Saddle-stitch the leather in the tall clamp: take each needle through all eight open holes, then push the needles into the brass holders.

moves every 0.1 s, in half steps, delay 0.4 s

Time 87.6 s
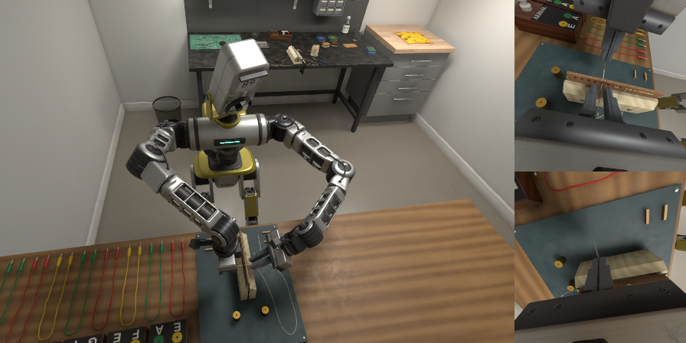C546 R490716349500600500480500598001e436641390 L513714353425564486481500598014e590679423

R373500499501484501500e396526529 L506488500530474505500
R374500498500484500500 L506490500534474507500
R374500498500484500500 L504490499534472507500
R373500499500484503500e418536544 L504490499534472507500
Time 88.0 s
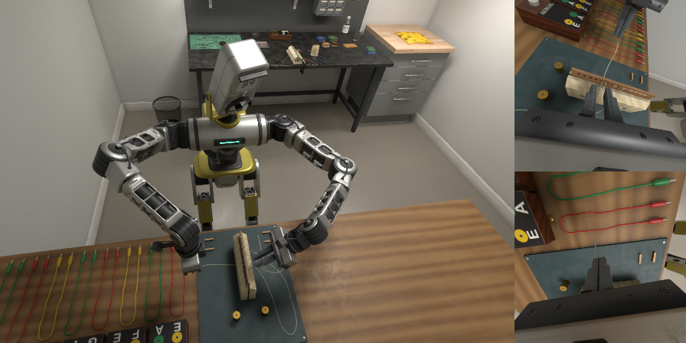C546 R464716348501600500471500596001e412643392 L516711353425564485473490596014e591677425

R373500499500484503500 L506490500534472507500
R371500497500484500500 L506488500532472505500
R373498496500484500500 L506488500532472505500
R374500498501484501500 L506490500534472507500
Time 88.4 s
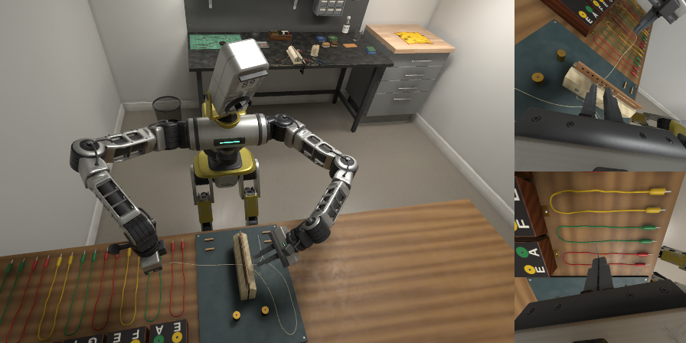C546 R436716348501600500459500591001e390648400 L517709353425564486455466583014e592674425

R374502498501484501500 L504490499534470507500
R374500498499484501500 L504490499534470507500
R374500498499482501500 L506488500532472505500
R374500498500482500500 L506488500532472505500
